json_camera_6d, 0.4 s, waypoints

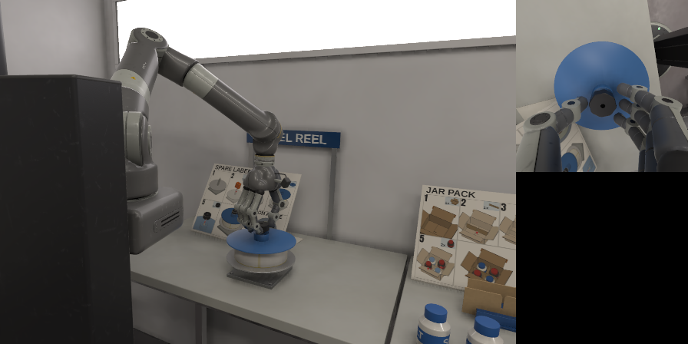R 12 151 1024, -4 99 16, -78 7 -62, 55, tips 0 -37 176, 30 34 177, 0 41 179, -30 34 177. Base. Camera 484, 2 -99 -17
{"arm": {"position": [0.012, 0.151, 1.024], "rotation": [0.619, 0.148, -0.771, -0.784, 0.069, -0.617], "gripper": 0.055, "thumb": [0.000, -0.037, 0.176], "index": [0.030, 0.034, 0.177], "middle": [0.000, 0.041, 0.179], "ring": [-0.030, 0.034, 0.177]}, "base": [0.000, 0.000, 0.000]}

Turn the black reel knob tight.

{"arm": {"position": [0.010, 0.151, 1.024], "rotation": [1.000, 0.022, -0.016, -0.020, 0.162, -0.987], "gripper": 0.057, "thumb": [0.000, -0.042, 0.176], "index": [0.030, 0.038, 0.178], "middle": [0.000, 0.039, 0.179], "ring": [-0.030, 0.038, 0.178]}, "base": [0.000, 0.000, 0.000]}
